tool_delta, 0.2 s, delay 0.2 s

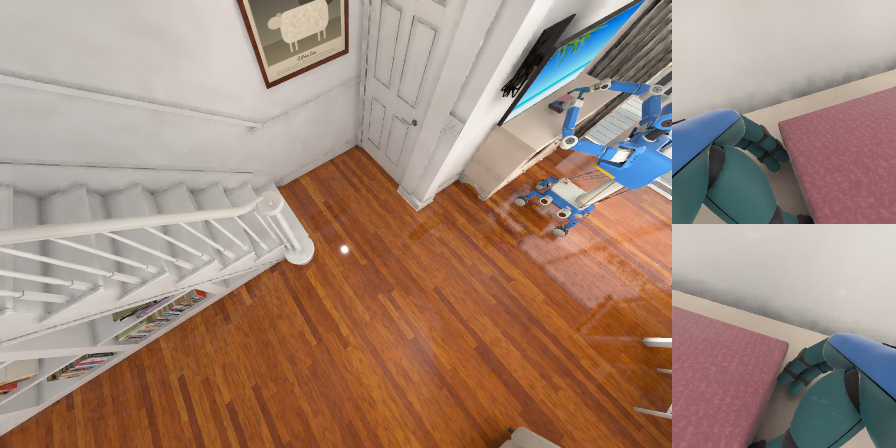R 2176 1554 2012, -42 87 -25, -49 1 87, 63, tips 16 7 124, 22 85 125, 4 86 125. L 1991 1549 1889, 39 87 30, 61 0 -79, 58, tips 13 -12 124, 20 -85 125, 4 -84 125. Base. Camera 1930, -5 90 43, 100 5 0

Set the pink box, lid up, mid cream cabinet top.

R483478460497492492507t500497501i500505500m499503500 L478521462502492507510t502506500i501497500m500496500 B500500500
